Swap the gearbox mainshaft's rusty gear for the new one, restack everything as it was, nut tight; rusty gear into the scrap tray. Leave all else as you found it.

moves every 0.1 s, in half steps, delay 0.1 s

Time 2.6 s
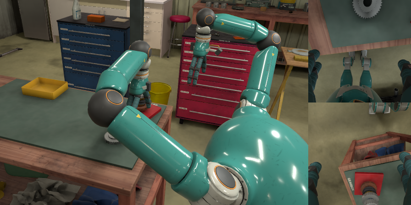C528 R554611517501600501455501411126t500425646i512574647m488574647e624576529 L494629466500600501546499589126t500575645i512426647m488426647e479584394

hold
R500494500e504490493 L500494500
R502482499e508470481 L502480500e492504506
R502464499501500502500e515448471 L502462499501500502500e489500510
R502450499e514434464 L502450499e496486507
R502442499e511430461 L502442499e503474507
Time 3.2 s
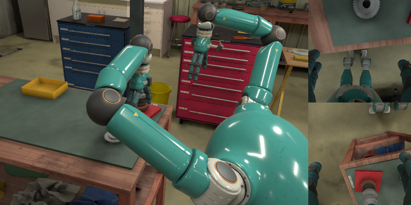C528 R555602517500600501454501411126t500425646i512574647m488574647e626566523 L495620466499600502546499589126t500575645i512426647m488426647e478583396

R502448499e508436467 L500448500e505470505
R502456500e508442473 L500456500e505468503
R500464500e509444478 L500462500e506468499
R500462500e507442477 L500462500e508468500
R500462500e507442479 L500464500e510468500
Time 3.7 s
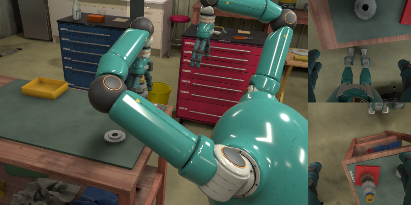C528 R555591517500600501455501411126t500425646i512574647m488574647e628549515 L495608466499600501545499589126t500575645i512426647m488426647e480574396

R498468501e503444486 L500470500e510472500
R495482503e499448494 L498484501e509480498
R493498504500500498500 L495502503499500498500e502500500
hold
R498504501498500500500
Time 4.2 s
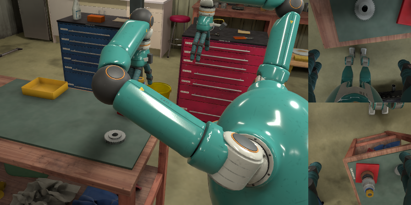C528 R554587517501600501455502411126t500425646i512574647m488574647e627539513 L494606466500600500545500589126t500575645i512426647m488426647e481571397

L502492500
R504496499
Rt500504500i500496500m500496500 L501498496
Rt500512500i500488500m500488500e501504506 L496498483e498490481
L492498465e495478460
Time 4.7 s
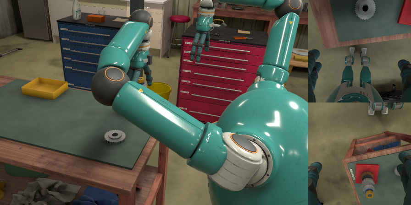C528 R554587517501600500455501411115t500433646i512565647m488565647e628540514 L494605464500600501546500589126t500575645i512426647m488426647e481570395

Rt500510499i500490499m500490499 L487498440e493468431
Rt500507499i500490499m500490499e500504508 L484498418e489478413
Rt500506500i500489500m500489500 L481496405500500500500e487492405
Rt500506500i500495500m500495500 L478504400e487508405
Rt500506500i500494500m500494500 L478496400
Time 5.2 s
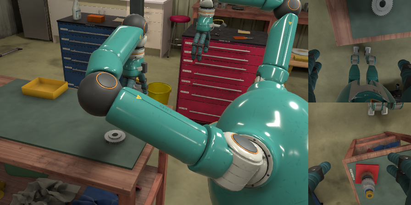C528 R554587517501600500455500411091t500444646i512552647m488552647e627541516 L489605440499600501546499589126t500575645i512426647m488426647e478567371

Rt500508500 L478498400
Rt500500501i500495500m500495500 L478498400
Rt500514501i500485500m500485500 L480500401
Rt500502500i500499500m500499500 L480500401
Ri500500501m500500501 L478500400e530510404
